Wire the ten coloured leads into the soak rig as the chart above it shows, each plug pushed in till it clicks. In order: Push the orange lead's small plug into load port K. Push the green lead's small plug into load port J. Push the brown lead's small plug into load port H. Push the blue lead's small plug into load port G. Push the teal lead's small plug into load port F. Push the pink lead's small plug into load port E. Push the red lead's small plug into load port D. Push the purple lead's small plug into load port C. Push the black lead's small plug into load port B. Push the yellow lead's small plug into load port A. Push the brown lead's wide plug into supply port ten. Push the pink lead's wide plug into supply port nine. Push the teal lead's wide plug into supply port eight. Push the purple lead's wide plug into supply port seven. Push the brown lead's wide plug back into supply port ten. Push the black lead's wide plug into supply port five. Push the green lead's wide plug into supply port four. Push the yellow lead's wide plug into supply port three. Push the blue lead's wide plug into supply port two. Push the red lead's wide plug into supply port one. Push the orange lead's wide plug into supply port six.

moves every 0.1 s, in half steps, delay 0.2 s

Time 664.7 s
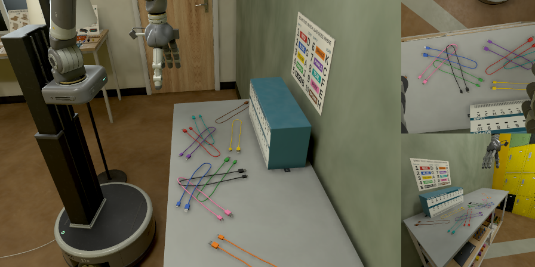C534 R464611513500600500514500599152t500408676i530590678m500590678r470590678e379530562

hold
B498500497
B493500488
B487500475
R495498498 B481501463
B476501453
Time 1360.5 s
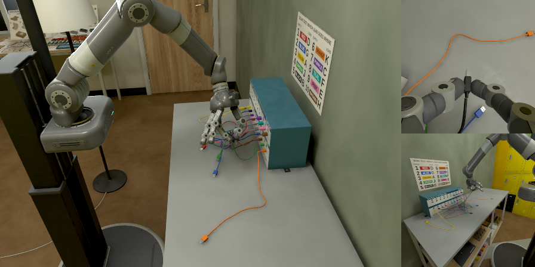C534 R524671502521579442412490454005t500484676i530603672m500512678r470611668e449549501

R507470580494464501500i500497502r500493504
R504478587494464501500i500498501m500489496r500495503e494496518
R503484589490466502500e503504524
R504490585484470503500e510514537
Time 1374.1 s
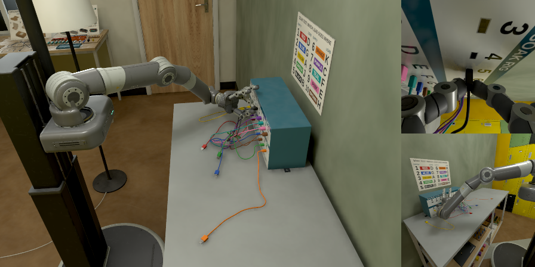C534 R552685573572494431499400508002t500487675i530597675m500512677r470599675e455629559

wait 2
R511496496t500522489m500467482r500499500
R507498496t500523489m500466481
R506500499r500499500
R502500500t500517492m500474487r500499500
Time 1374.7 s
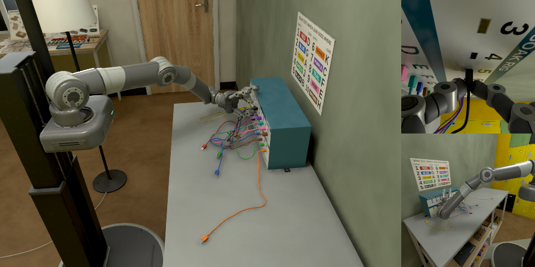C534 R552685573572494431499400508002t500487675i530594676m500512677r470597676e455629559

Rt500506498m500490497
R502500498t500499500m500501500r500501500
Rt500498500m500502500
R500500498t500497499m500503499
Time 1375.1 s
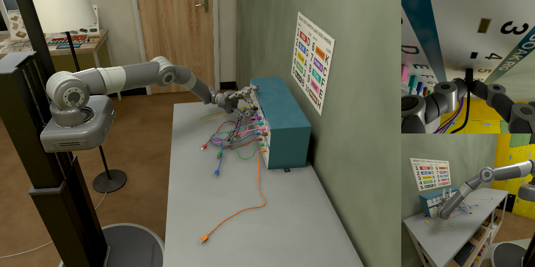C534 R551686573572493431499400508003t500486675i530594676m500513678r470595676e455629560

R489500506t500496500m500503500
R480502519t500490500i500513493m500509500r500513492
R468504530i500517491m500507501r500520488
R462504533i500522487r500520487
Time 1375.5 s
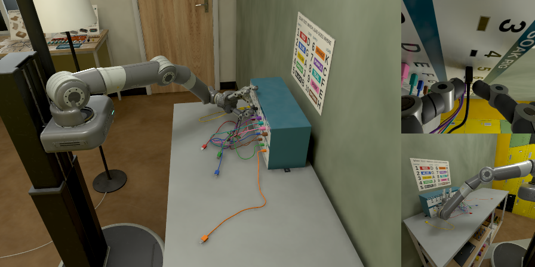C534 R550686574572493431499400508010t500483675i530595676m500516677r470597676e455628560

R466498532i500514491m500502501r500515489
R473496526i500510493r500509493
R485496514t500499501i500508494m500501500r500506495
Ri500506495
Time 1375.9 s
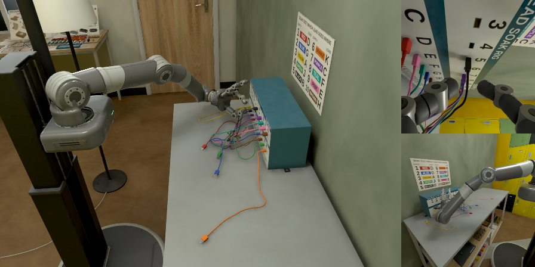C534 R542686581572493431499400508024t500475675i530617663m500523678r470620661e451629564

Ri500504497
hold
R500500500
hold
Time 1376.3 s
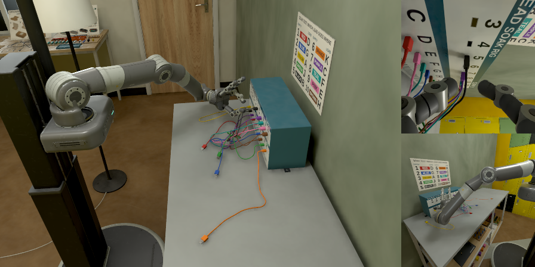C534 R541685582572493431499400508026t500474676i530625657m500523678r470624658e450628565

R494490501504504499500
R483472508514508497500
R473458510524512497500t500497500m500503500
R469450509530516496500
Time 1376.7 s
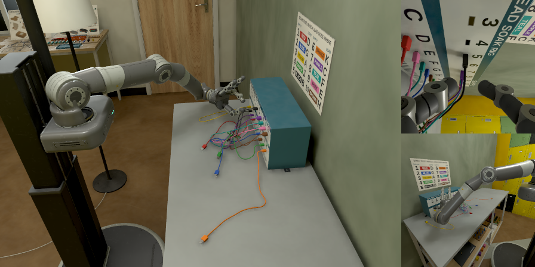C534 R540684583570495429498400505026t500474676i530625657m500523678r470624657e450628565

R468452505532518495500t500495500m500506500e500440500
R470454502532518495500e503440493
R473458500534518495500t500494500m500506500
R474462495534518495500
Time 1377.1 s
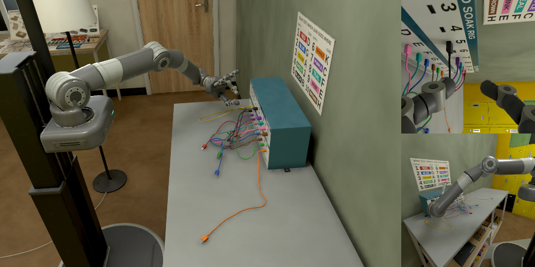C534 R533674584563509423494402483034t500470676i530625657m500528678r470624657e449615566

R476464491532518497500t500494500m500506500
R477468489532520497500m500504500
R479472486532520495500t500494500m500506500
R480476482532518495500
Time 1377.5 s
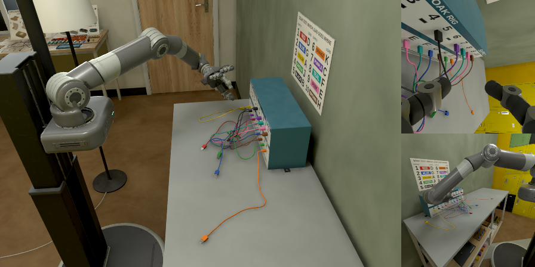C534 R527667583553527420487409460046t500465676i530625657m500534678r470624657e450600564

R481478479532518497500t500494500m500506500
R483478477532518497500
R485482477532518495500t500493500m500506500
R484484475532518495500
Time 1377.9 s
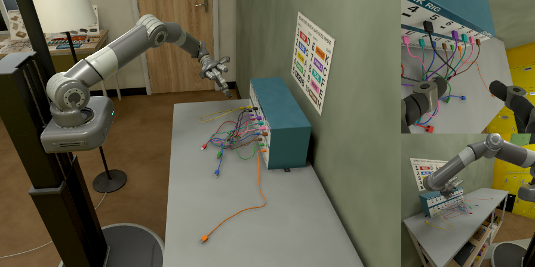C534 R523662579544545422478422442057t500459676i530625657m500540678r470624657e450586557

R482484473532520497500t500493500m500506500e507442445
R483484469532520497500e506444441
R485486466530520498500t500494500m500506500e502446442
R485490466530520498500
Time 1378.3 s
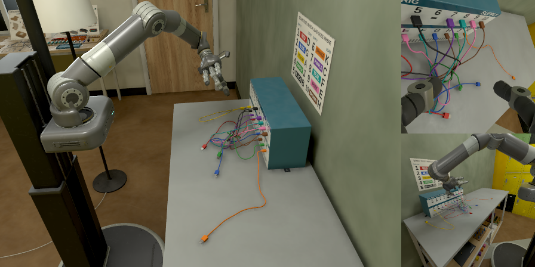C534 R519659574536562430466439428070t500453676i530625657m500546678r470624657e451572547

R484492465530522498500t500494500m500506500
R483494461528522498500
R487498458528522498500t500493500m500506500
R489502457526524498500
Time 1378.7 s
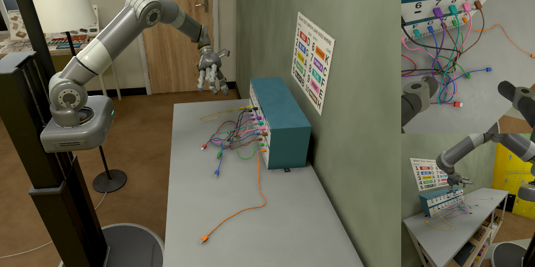C534 R515657566528576441452458423081t500447676i530625657m500551678r470624657e450560534

R493506457522528497500t500493500m500506500
R497512458520530498500
R499516459520530498500t500494500m500506500
R501518459518532496500
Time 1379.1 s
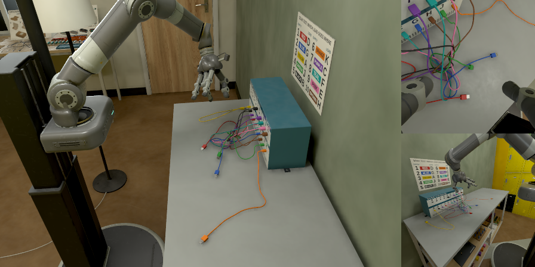C534 R513658557520585452436474427094t500440676i530625657m500558678r470624657e448552522

R504518460516532497500t500494500m500506500
R507520464514532497500
R508522463514534497500t500494500m500506500
R507524464514534497500
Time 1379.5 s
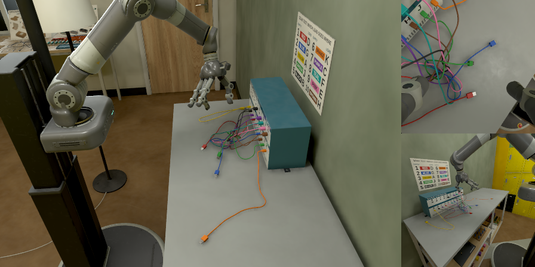C534 R513663548512591459420485442105t500435677i530625657m500564678r470624657e448549514

R507524466512532497500t500494499m500505499
R509524467512532497500t500496499e513510466
R507518476510524498500m500502500e513510466
R503508487504512499500e506504482
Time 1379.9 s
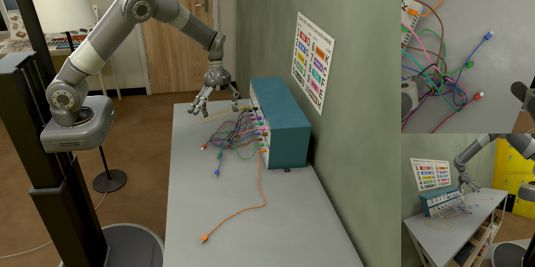C534 R514668541505594466407492464116t500429676i530625657m500569678r470624657e449550509

hold
hold
hold
R502500498t500498500m500501500
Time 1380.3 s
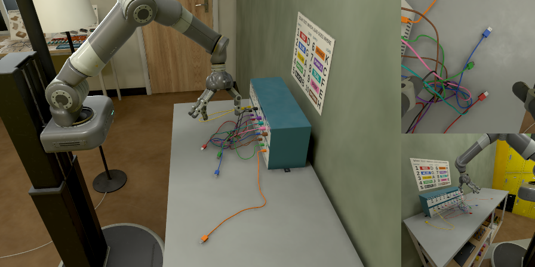C534 R515670539503595469404493472119t500428676i530625657m500571678r470624657e451551505

Rt500493502m500506501
Rt500488502m500513501
Rt500485501m500516500
Rt500487499m500513499
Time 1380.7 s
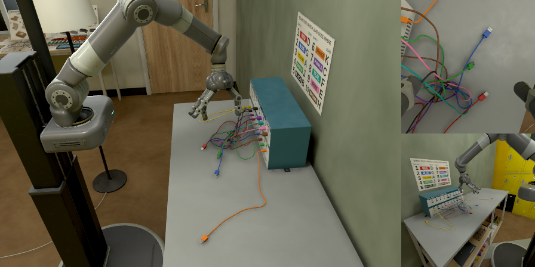C534 R515670539503595468404493472128t500423677i530625657m500575679r470624657e451551505

hold
Rt500495499
hold
hold
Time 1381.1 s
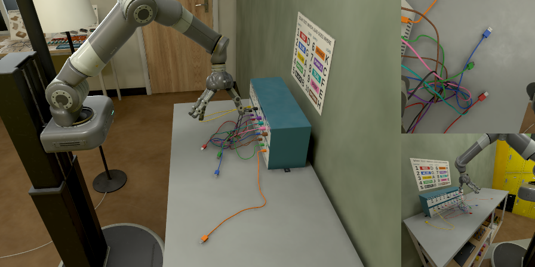C534 R515670539503595468404493472152t500409676i530625657m500591678r470624657e451551505

hold
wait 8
R494510493502508500500t500509500m500491500e505506487
R489520486504518499500t500513500m500487500e511510475
R486524481504522501500m500488500e509510477
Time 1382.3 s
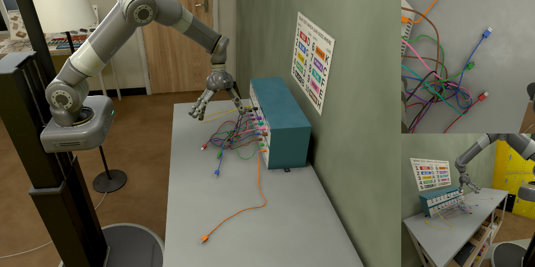C534 R515670539503595468404493472152t500407676i530625657m500591678r470624657e451551505

R486522485504522501500t500508499m500489500e509510477
R487522486504522499500t500507499m500489500e513514475
R489522486502522500500t500507500m500489500e509512477
R488522484502522502500t500507500m500489500e511512477
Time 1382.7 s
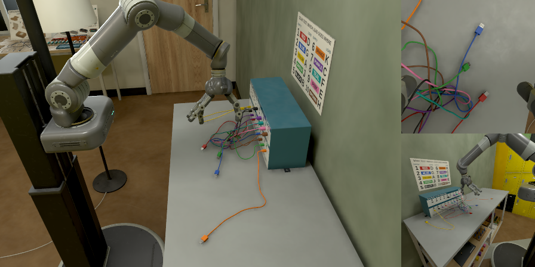C534 R512675536498596471401494487132t500420676i530625657m500576678r470624657e453553500

R489520488504520501500t500507500m500489500e511514473
R489520488504520499500t500508500m500488500e508510478
R489522486504522499500t500508500m500488500
R491520488504522501500t500509500m500488500e506510480
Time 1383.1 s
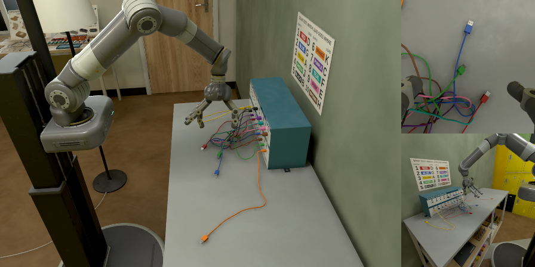C534 R510680533493596474400494503110t500428676i530625657m500562678r470624657e455556495

R492520490504522501500t500509500m500488500e511516473
R491520488502522500500t500509500m500488500e508512478
R489520488502520500500t500510500m500488500e505508485
R492518490504520499500t500510500m500488500e504510479
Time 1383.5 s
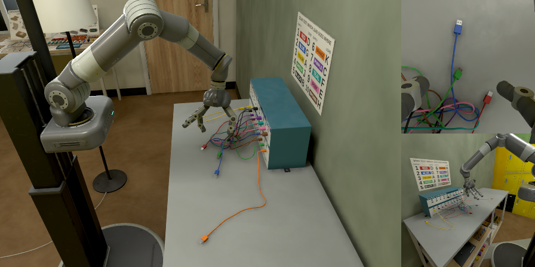C534 R507684530489597478402494520086t500437676i530625657m500547678r470624657e457559490

R492518490504522499500t500509500m500488500e506514472
R492518490502522500500t500511500m500489500e506514478
R492518491502520500500t500511500m500494500e503508485
R492516493504520499500t500512500m500496500e504512481
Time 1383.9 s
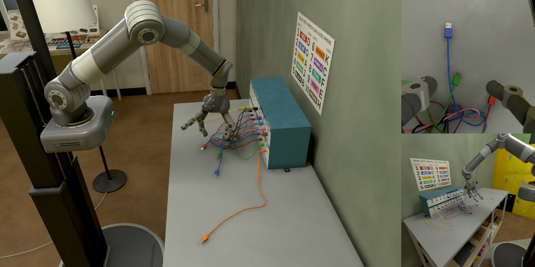C534 R505689528487598482407494536061t500448676i530625657m500533678r470624657e458561485

R494516493504522499500t500512500e506516472
R494518491502522500500t500513499m500499500e506514478
R494520493502522500500t500503499m500497499
R495522495504522499500t500509497i500497502m500486495r500498502
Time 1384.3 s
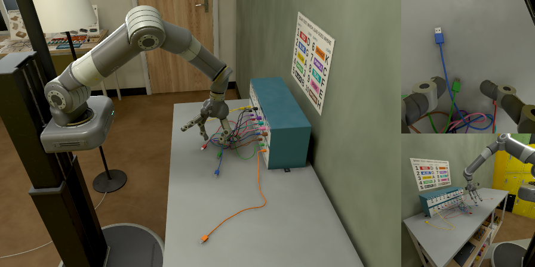C534 R504693526485598487414493551042t500461677i530625657m500526678r470624657e459564481

R495522495504520499500t500505500i500500499m500501500r500500499
R496526493502520500500i500501499m500504501e506516482
R497530495502522500500t500500501m500506502e511526473
R500538498504522499500t500502501m500503501r500503497e512528479
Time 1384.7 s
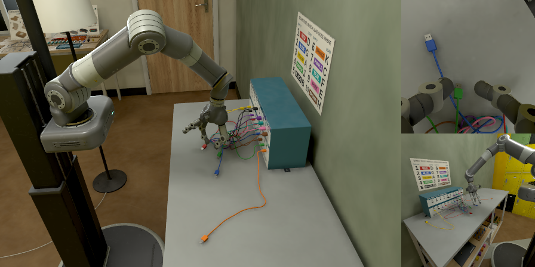C534 R502697525483598491424493565025t500470675i530622659m500518676r470623659e460565479

R500544500504518499500t500501500r500503497e513528493
R502542502502512500500r500503497e515526501
R504536501500506498500r500503497e513522503
R502520502r500503497
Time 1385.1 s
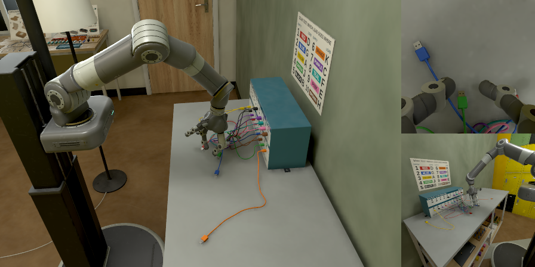C534 R502706524482598496435491576030t500472676i530625657m500525678r470619662e463572475

R500506502r500503497
hold
hold
R504512501
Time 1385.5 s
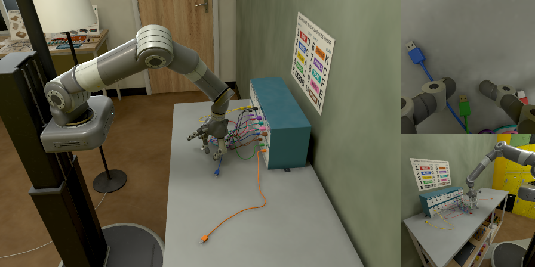C534 R503711525483598496438492578030t500472676i530625657m500525678r470616664e464575476

R507524505r500506495
R512526510
R515518513
R517508515r500505496
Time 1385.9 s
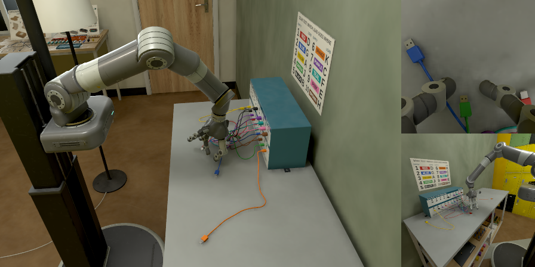C534 R504713525483598496437492577030t500472676i530625657m500525678r470616664e466577476

R518504517r500505496
R520502516r500505496
R520500516r500504496
R517500515
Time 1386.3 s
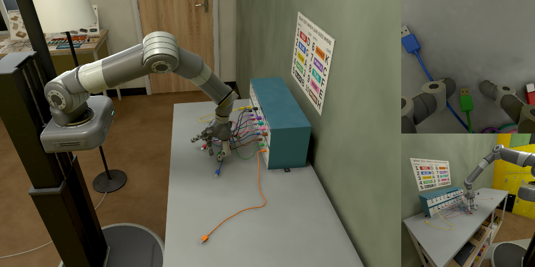C534 R507716528483598496437492578030t500472676i530625657m500525678r470621661e468581479

R515502513
R510500510
R508500507
hold
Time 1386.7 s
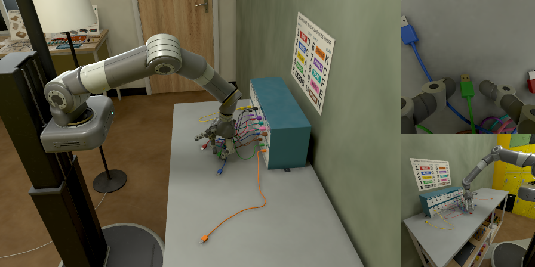C534 R511716532483598496437492578030t500472676i530625657m500525678r470624657e470584482

hold
hold
Rt500505500m500495500
hold
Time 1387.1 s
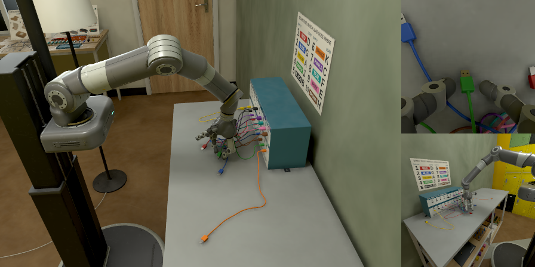C534 R512716532483598496437492578030t500472676i530625657m500525678r470624657e470584483

Rt500505500m500495500
Rt500505500m500495500
Rt500505500m500495500
Rt500505500m500495500
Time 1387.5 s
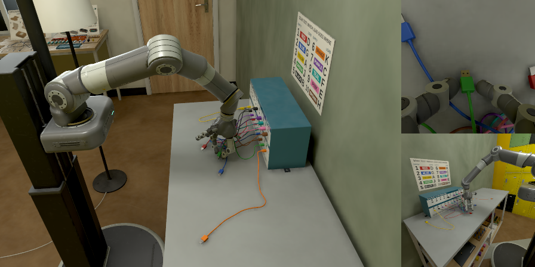C534 R512716532483598496437492578020t500477676i530625657m500520678r470624657e470584483

Rt500502500m500498500
Rt500503499i500499501m500494498r500499501
Rt500507498i500494505m500489496r500494505
Rt500508497i500493506m500488495r500493506
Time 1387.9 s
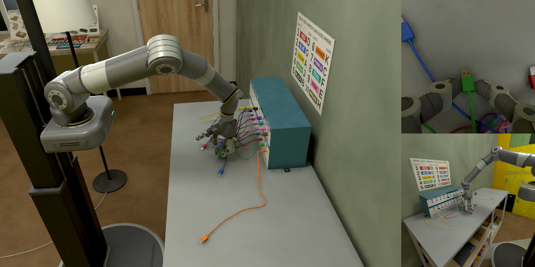C534 R512716532483598496437492578015t500480676i530625657m500518679r470624657e470584483

Ri500492506r500492506
Ri500492506m500489496r500492506
Ri500492506r500492506
Ri500492505r500492505
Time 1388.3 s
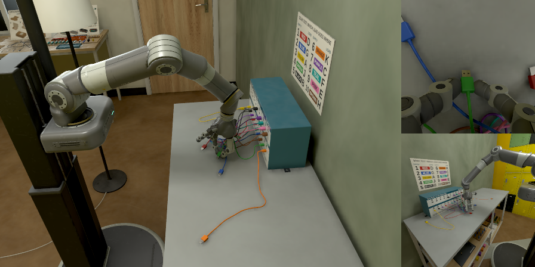C534 R512716532483598496437492578012t500480676i530617664m500516678r470617663e470584483

Ri500492505r500492505
Ri500492505r500492505
Ri500492505r500492505
R500496500i500492505r500492504
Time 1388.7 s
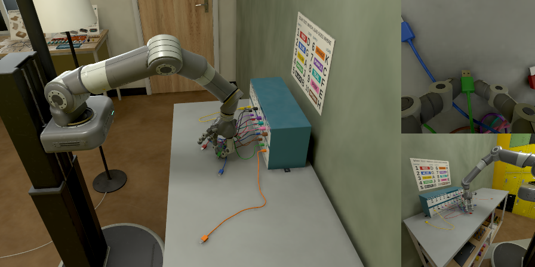C534 R512716532483598496437492578012t500480676i530607670m500516678r470607670e470584483

R500492500i500494503r500493504
R498486498i500497501r500494503
R498480498e495494485
R500472500i500498501r500497501e495498477
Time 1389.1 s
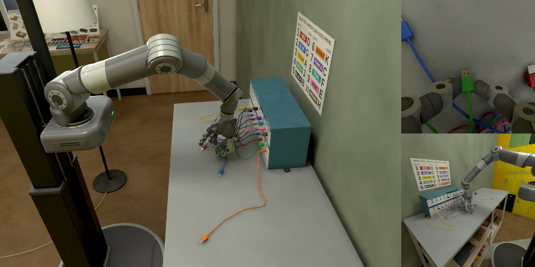C534 R512715532483598496437492578012t500480676i530598675m500516678r470598675e470584483

R502466500e494494481
R502470502
R500486502
hold
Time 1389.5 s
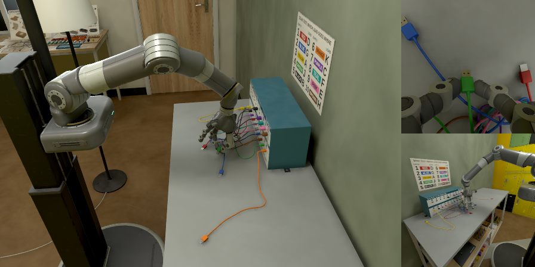C534 R512709532483599497437492577012t500480676i530596676m500516678r470594676e468582479

hold
hold
R498476500500494502500t500510497m500486495
R498452502500486502500t500510496i500499500m500485494
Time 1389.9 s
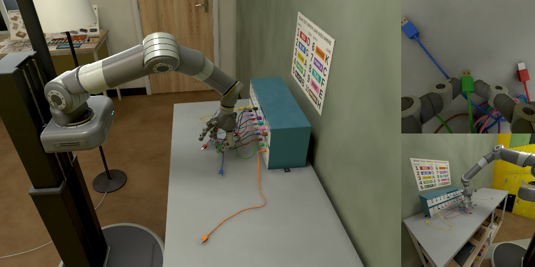C534 R512708533483598496437492578012t500480676i530596676m500516678r470594676e468581479

R499436506498478502500
R498434511497472505500
R501438514495466505500
R503446512493464506500
